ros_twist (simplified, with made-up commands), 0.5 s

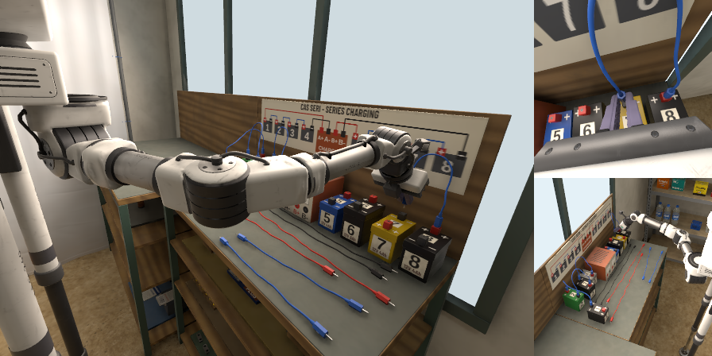R 904 -390 154, 70 1 -71, 2 -100 0, 12. Base. Camera 236 -636 410, 59 74 -33, 79 -61 4

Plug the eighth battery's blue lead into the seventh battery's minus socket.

twist: {linear: {x: -0.002, y: 0.000, z: -0.036}, angular: {x: 0.01, y: 0.01, z: 0.00}}
gripper: {position: 0.000}
cmd_vel: {linear: {x: 0.000, y: 0.000}, angular: {z: 0.000}}
